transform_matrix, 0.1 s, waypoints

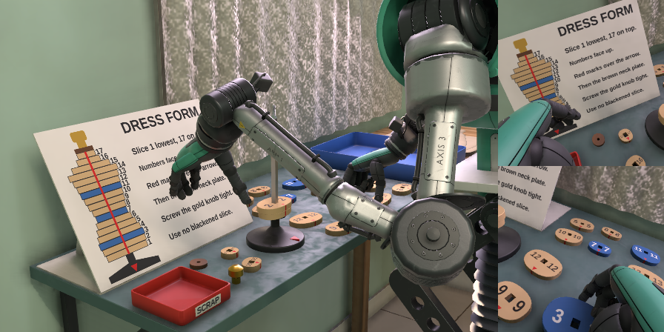R 346 -130 33, -3 39 -92, 100 7 0, 40, tips 15 6 125, 15 78 126, 6 44 74, -10 40 66, -21 39 59. L 372 312 173, 1 -39 -92, -100 -1 0, 96, tips 15 12 123, 21 -106 124, 4 -106 125, -13 -107 122, -28 -104 102. Camera -295 1054 496, 60 -75 -27, -78 -62 -2
right matrix: -0.063 0.997 -0.032 0.346 0.916 0.071 0.394 -0.130 0.395 -0.005 -0.919 0.033; gripper: 0.040; thumb: 0.015 0.006 0.125; index: 0.015 0.078 0.126; middle: 0.006 0.044 0.074; ring: -0.010 0.040 0.066; little: -0.021 0.039 0.059
left matrix: 0.007 -1.000 0.005 0.372 -0.923 -0.009 -0.385 0.312 0.385 -0.002 -0.923 0.173; gripper: 0.096; thumb: 0.015 0.012 0.123; index: 0.021 -0.106 0.124; middle: 0.004 -0.106 0.125; ring: -0.013 -0.107 0.122; little: -0.028 -0.104 0.102

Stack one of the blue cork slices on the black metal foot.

right matrix: -0.058 0.998 -0.040 0.353 0.916 0.069 0.395 -0.111 0.397 -0.014 -0.918 0.078; gripper: 0.023; thumb: 0.016 0.018 0.124; index: 0.016 0.069 0.124; middle: 0.006 0.044 0.071; ring: -0.010 0.040 0.063; little: -0.021 0.039 0.056
left matrix: 0.007 -1.000 0.006 0.372 -0.923 -0.009 -0.385 0.313 0.385 -0.002 -0.923 0.172
